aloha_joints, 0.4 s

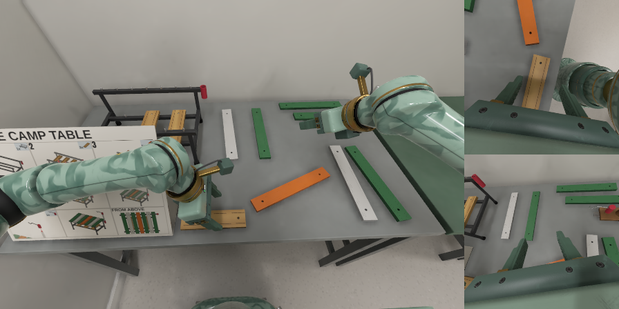R joints 53 57 -42 127 74 -88 -115, 533 -239 202, 65 20 -73, 29 -96 -1, 59. L joints 66 33 -76 128 94 -96 -151, 348 27 97, 1 -37 -93, -100 -2 0, 74. Torso joints 291. Base. Camera 161 -3 540, 63 -3 -78, -4 -100 0
[1.151, 0.575, -1.334, 2.227, 1.636, -1.679, -2.641, 0.67, 0.918, 1.003, -0.729, 2.209, 1.285, -1.542, -2.005, 0.54, 0.291, 0.000, 0.000, 0.000]

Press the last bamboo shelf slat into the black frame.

[1.057, 0.620, -1.310, 2.161, 1.569, -1.637, -2.797, 0.67, 0.917, 1.002, -0.730, 2.208, 1.284, -1.543, -2.005, 0.54, 0.291, 0.000, 0.000, 0.000]
